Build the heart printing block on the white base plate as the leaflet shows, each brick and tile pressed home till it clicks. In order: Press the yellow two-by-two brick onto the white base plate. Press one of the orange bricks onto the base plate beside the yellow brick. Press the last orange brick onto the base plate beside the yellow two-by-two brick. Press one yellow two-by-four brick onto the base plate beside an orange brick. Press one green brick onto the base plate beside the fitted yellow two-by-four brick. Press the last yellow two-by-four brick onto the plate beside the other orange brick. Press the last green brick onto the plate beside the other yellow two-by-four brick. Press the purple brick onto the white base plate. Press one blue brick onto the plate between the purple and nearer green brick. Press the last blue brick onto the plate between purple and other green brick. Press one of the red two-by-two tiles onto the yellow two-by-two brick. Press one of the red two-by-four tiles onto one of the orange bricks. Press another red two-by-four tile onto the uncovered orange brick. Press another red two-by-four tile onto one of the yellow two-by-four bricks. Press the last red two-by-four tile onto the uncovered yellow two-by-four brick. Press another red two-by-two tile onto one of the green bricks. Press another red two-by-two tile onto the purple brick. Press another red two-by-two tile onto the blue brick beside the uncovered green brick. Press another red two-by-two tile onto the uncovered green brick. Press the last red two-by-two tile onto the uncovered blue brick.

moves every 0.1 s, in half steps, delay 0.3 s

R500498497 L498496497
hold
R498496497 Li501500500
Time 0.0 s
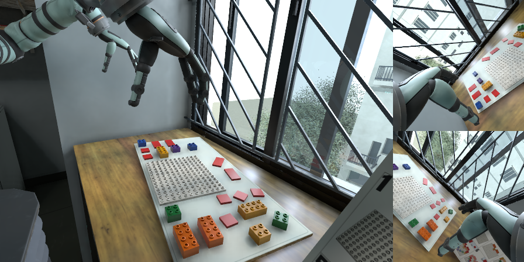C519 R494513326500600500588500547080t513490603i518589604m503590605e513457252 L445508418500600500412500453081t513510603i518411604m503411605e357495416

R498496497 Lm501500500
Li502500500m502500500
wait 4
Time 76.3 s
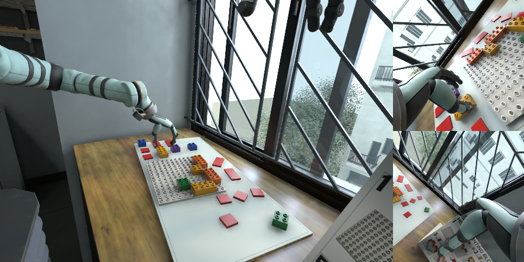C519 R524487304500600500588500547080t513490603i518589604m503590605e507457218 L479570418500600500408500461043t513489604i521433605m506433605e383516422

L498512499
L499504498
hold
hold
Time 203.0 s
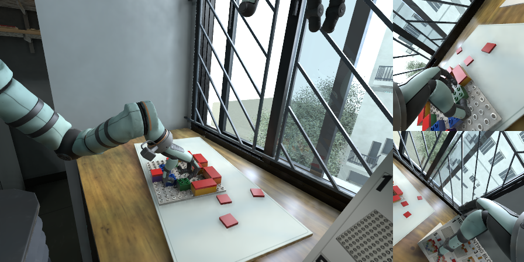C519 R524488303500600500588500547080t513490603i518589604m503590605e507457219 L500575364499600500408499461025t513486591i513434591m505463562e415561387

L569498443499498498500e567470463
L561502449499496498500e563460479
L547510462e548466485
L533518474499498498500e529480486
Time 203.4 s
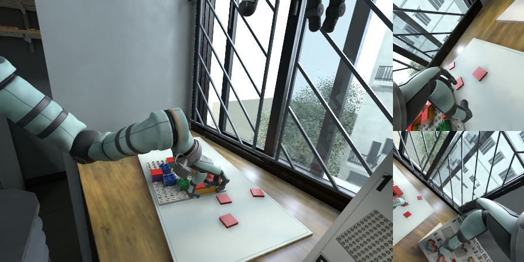C519 R524488303500600500588500547080t513490603i518589604m503590605e507457219 L517575350499600501409499459027t513488591i513433591m505463562e432558376

L517520486
L503520497
L498512501
hold
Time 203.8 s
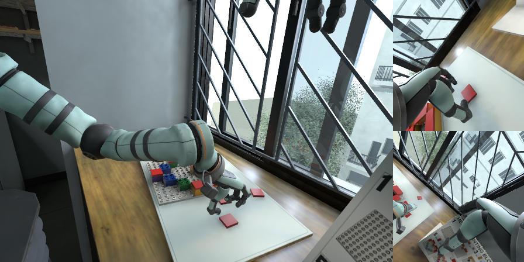C519 R524488303500600500588500547080t513490603i518589604m503590605e507457219 L526579342499600501410500457027t513488591i513433591m505463562e443551371

L498500501
hold
hold
hold
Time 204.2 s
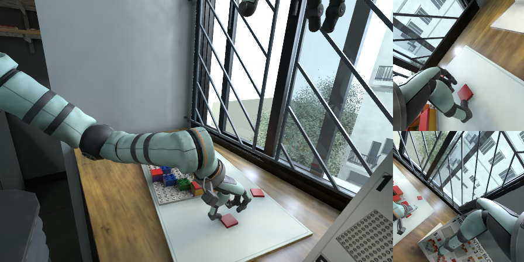C519 R524488303500600500588500547080t513490603i518589604m503590605e507457219 L527581342500600501410500457027t513488591i513433591m505463562e443551371

L499508504500496500500
L502520507500494500500t500497499i500503500
L501522504500496500500t500495500i500505501
L498516501
L498508501i500505500
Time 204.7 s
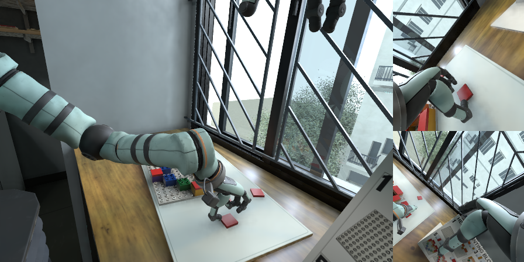C519 R524488303500600500588500547080t513490603i518589604m503590605e507457218 L527582342500600501410500456027t513488591i513433591m505463562e442552370

Li500505500
Lt500499500
Lt501498500i501505500
Lt501496500i501505500
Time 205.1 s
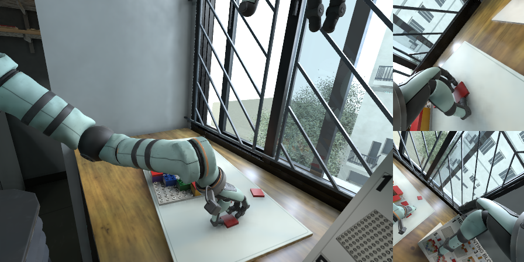C519 R524488303500600500588500547080t513490603i518589604m503590605e507457219 L528586343500600501411500454020t513483591i514438591m505463562e442552370

Lt501497500
Lt500499499i500501499
Lt500497499i500504499m500500498
Lm500500497
hold
Lt500497499m500500497
hold
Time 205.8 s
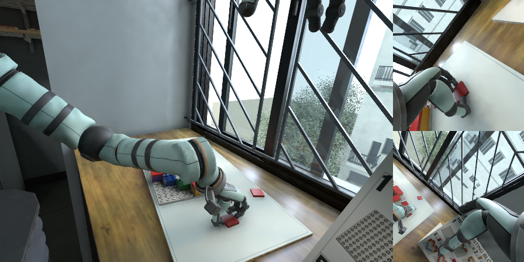C519 R524488303500600500588500547080t513490603i518589604m503590605e507457219 L528586343500600501411500454017t514481590i514440591m505463562e442552370

hold
L496492499t500497499i500505499m500500497
L496482499
L498466501
L494452505t500496499m500500498e508488507
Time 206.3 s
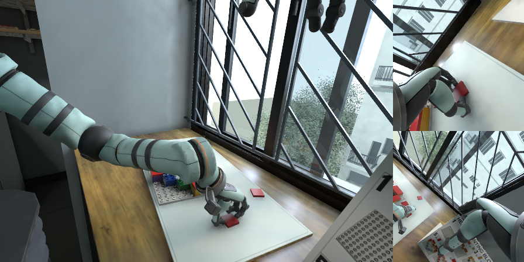C519 R524488303500600500588500547080t513490603i518589604m503590605e507457219 L527586343500600501411500454016t514481590i514441591m505463557e442552370

L479448515e498488527
L464450531500502500500e482496539
L446468549500504500500e461512547
L432486559499506502500
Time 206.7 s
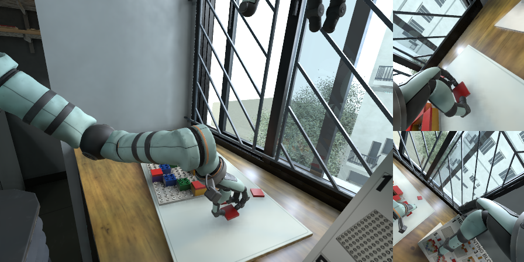C519 R524488303500600500588500547080t513490603i518589604m503590605e507457219 L527579343500600501411500454016t514481590i514441591m505463555e443551371

L427496564499506502500
L426498566
L426498566502504501500
L428498562501506502500e425498555
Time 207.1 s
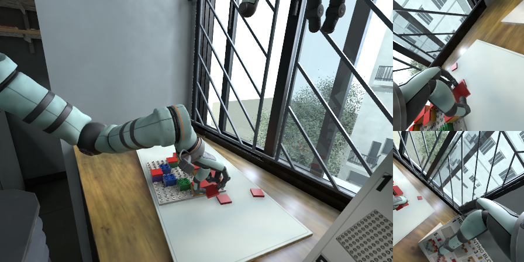C519 R524488303500600500588500547080t513490603i518589604m503590605e507457218 L513573356500600500409500458016t514481591i514441591m505463554e431555383

L433500557499504502500e431492551
L441502551499502502500
L453510540499502502500
L466514530500504500500
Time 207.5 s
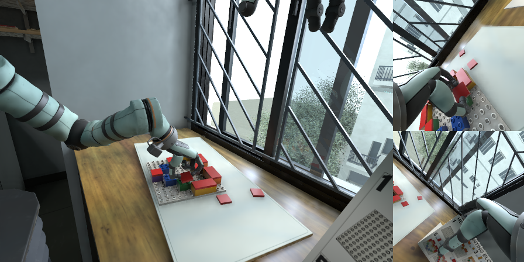C519 R524487303500600500588500547080t513490603i518589604m503590605e507457218 L497573370500600500408501461016t514481591i514441591m505463554e414555395

L480518517
L490518505
L496510501
L498504499
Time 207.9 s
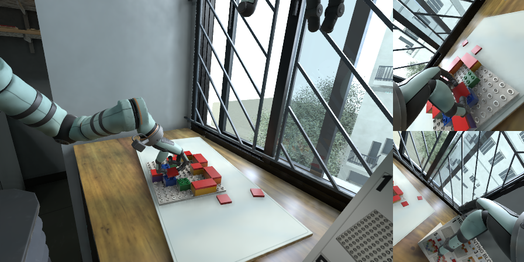C519 R524488304500600500588500547080t513490603i518589604m503590605e507457219 L490576377500600500407500462016t514481591i514441591m505463554e405555399

hold
hold
hold
L499500498500502500500
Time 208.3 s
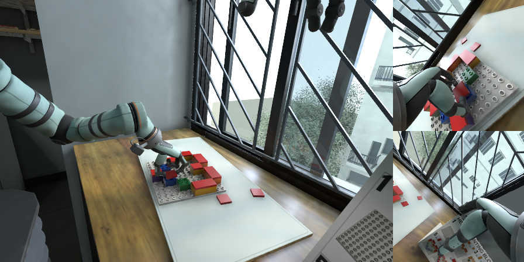C519 R524488303500600500588500547080t513490603i518589604m503590605e507457219 L490578377500600500407500462016t514480590i514441591m505463554e403555399

L499498498500504500500
L495498496
L493500496
L495502496
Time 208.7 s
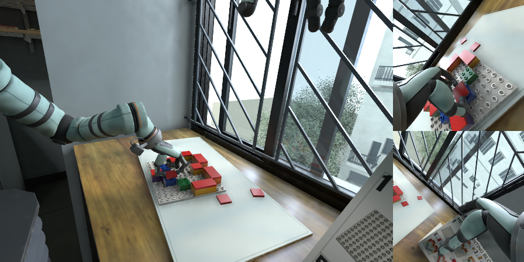C519 R524488304500600500588500547080t513490603i518589604m503590605e508457219 L490578377500600500407500464016t513480590i514440591m505463554e403555400

L499504498t501498500i501504499m500499499
Lt500499500i500501500m500499500
L498498499t500501500i500499500m500501500
L500496500t500502500m500501501
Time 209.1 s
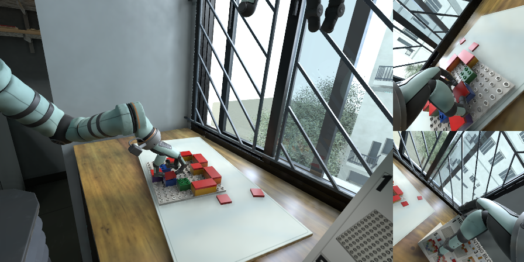C519 R524488303500600500588500547080t513490603i518589604m503590605e507457219 L489579376500600500407500464016t514480590i514440591m505463554e402555400

L502494501t500503500i500498500
L502486501t499503500i499497500
L498480499t500497500i500503500m500500508
L494484498i501505500
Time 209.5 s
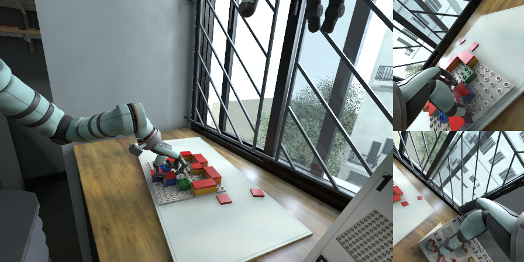C519 R524488304500600500588500547080t513490603i518589604m503590605e507457219 L489579376500600500407500464018t514482590i514439591m505464554e402555400

L494492498
L496496499t501497500i501505500
Li500504500
Lt501498500
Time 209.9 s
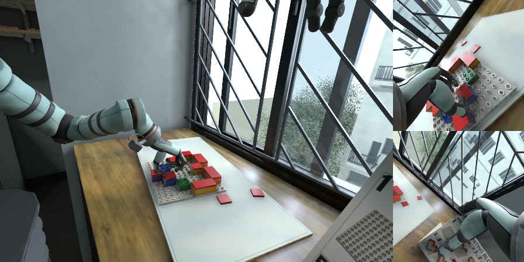C519 R524488303500600500588500547080t513490603i518589604m503590605e507457219 L489576376500600500407500464015t514480590i514442591m505464561e403554400

L498498499t500497500
L498500499t500497500i500501500
Lt499500500i501502500
L498500499t500499500i500501500
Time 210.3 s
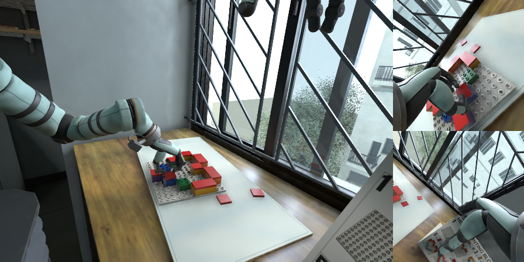C519 R524488304500600500588500547080t513490603i518589604m503590605e507457219 L489576376500600500407500464009t515477590i515446591m505464562e403554400

L498500499i500501500
L498506499t500497499i500503499m500500498
L498512499t500499500i500499500m500500501
L498516499m500500501
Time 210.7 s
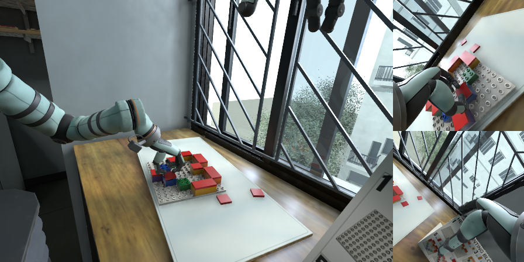C519 R524488304500600500588500547080t513490603i518589604m503590605e507457219 L489577376500600500407500464008t514476590i515447591m505464562e403554400

L498520499
L498518499i499498502
L498516499
Li500499502
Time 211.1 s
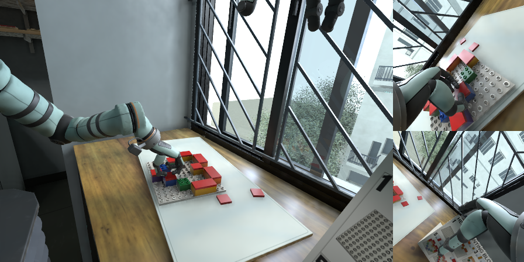C519 R524487303500600500588500547080t513490603i518589604m503590605e507457219 L489579376500600500407501464005t514473589i515448590m505464562e402555400

Lt501498501i500501501m500500498
Li500502501m500500497
hold
L498512499t501498501m500500497
L496500499
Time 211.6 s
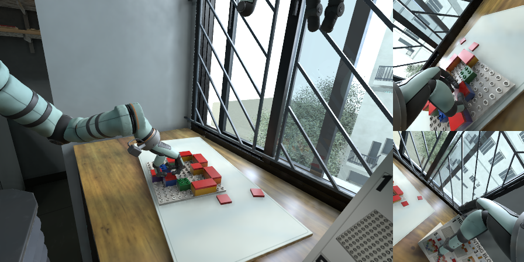C519 R524488303500600500588500547080t513490603i518589604m503590605e508457219 L489579376501600500407501464005t514473588i515448589m505464561e401555399

L501488498
L517480491501502502500m500500497
L536474484502504501500m500500498
L560482474500504500500t499504501i499496501m499500500
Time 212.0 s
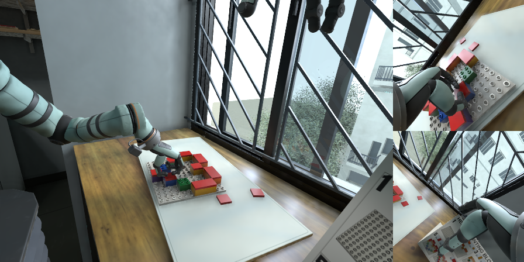C519 R524488303500600500588500547080t513490603i518589604m503590605e508457219 L489579376500600500407500464002t515471589i515450590m505464558e402555400

L579490467500504500500t498512502i498489502m500500504
L590494464501506498500t498515501i498485501m500500505
L592496463499506498500t499512501m500500505
L585498465499506498500t499507500
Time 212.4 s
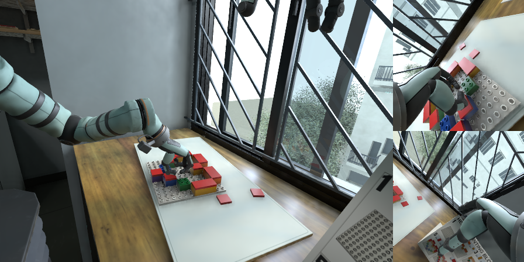C519 R524487304500600500588500547080t513490603i518589604m503590605e507457219 L497575373499600500406499466003t515472590i515449591m505464556e412554397

L576500470501506498500
L559508476501506498500i500499500
L543518481
L522522490
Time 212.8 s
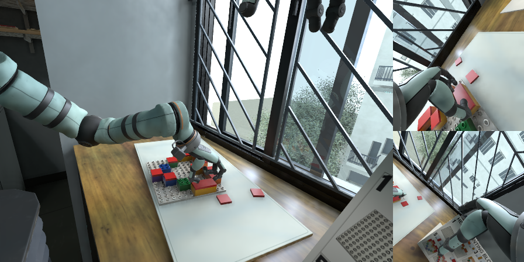C519 R524488303500600500588500547080t513490603i518589604m503590605e507457219 L517575365499600500405499470025t513486591i513435592m505464562e429551390

L505520497
L498512501
L498504501
hold
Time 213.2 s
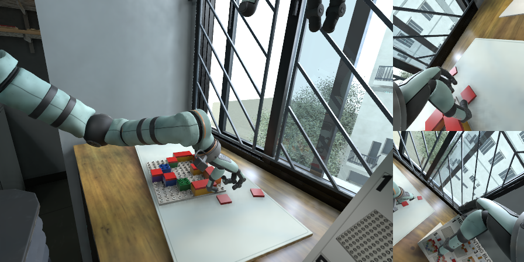C519 R524488303500600500588500547080t513490603i518589604m503590605e507457219 L527579361499600501404499473026t513488591i513434592m505464562e437548384

hold
hold
L499510502
L499522504500498500500t501497500i500503500
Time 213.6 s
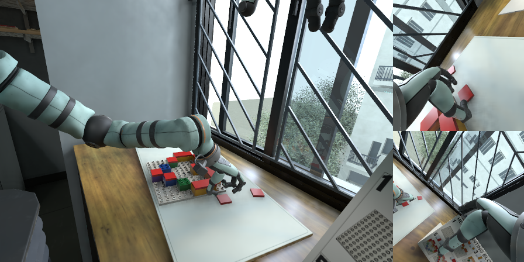C519 R524488303500600500588500547080t513490603i518589604m503590605e507457218 L527581361500600500404500473026t513488591i513434592m505464562e437549384

L499522502t501495500i501505500
L498516499i501505500
L498508501i500505500
Li500505500
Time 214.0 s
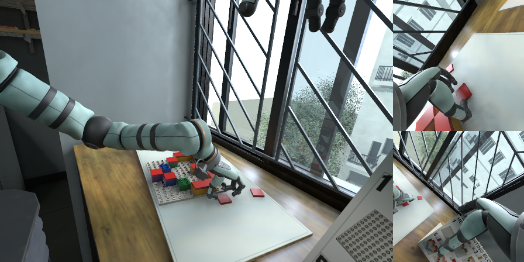C519 R524488303500600500588500547080t513490603i518589604m503590605e507457218 L528585362499600500404500472023t513485591i513436592m505464562e436550383

L496502501t500499499
Lt500498499i500505500
Li500500501
Li500502500m500500499
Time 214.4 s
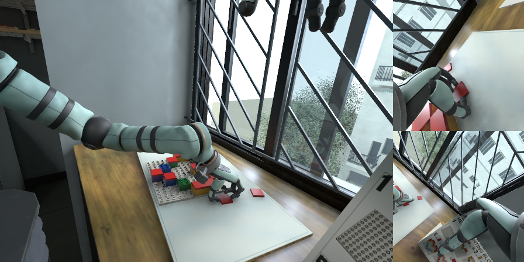C519 R524488303500600500588500547080t513490603i518589604m503590605e507457218 L528586362500600500404500472018t514483591i514440591m505464562e436550383

Lt500497500i500504499m500500497
hold
Li501505499m500500497
Lt501497499m500500497
hold
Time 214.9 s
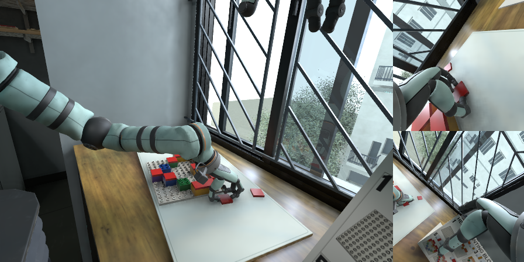C519 R524488303500600500588500547080t513490603i518589604m503590605e507457219 L528586362500600500404500472017t514481590i514440591m505464560e436550383

Lm500500497
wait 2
L496492499m500499498
L496482499e505490506
L498464499
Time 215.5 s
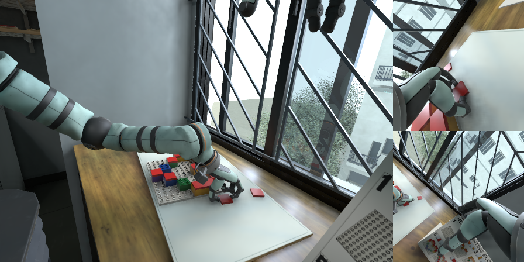C519 R524488303500600500588500547080t513490603i518589604m503590605e507457219 L528586362500600500404500472016t514481590i514441591m505464555e436550383

L493452502
L474448509500496500500
L453452517500494500500
L432468526500494500500
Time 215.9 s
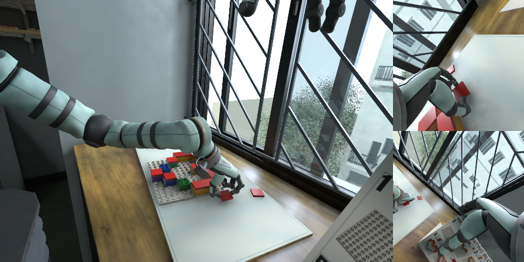C519 R524488303500600500588500547080t513490603i518589604m503590605e507457218 L527580362500600500404500472016t514481590i514441591m505463554e437548385

L418488532500492500500
L418498532500492500500
L427502529501494502500
L441508522501494502500
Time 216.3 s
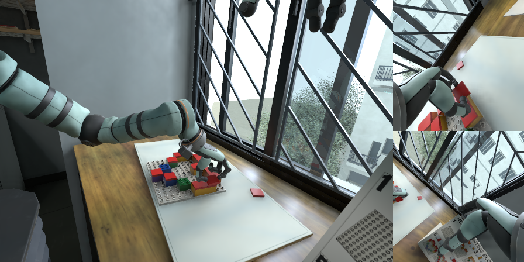C519 R524488303500600500588500547080t513490603i518589604m503590605e507457218 L516573366500600500405501468016t515481590i514441591m505463554e431550389

L455514518
L474520511499498502500e474504511
L489520503499498502500e490500505
L496512499
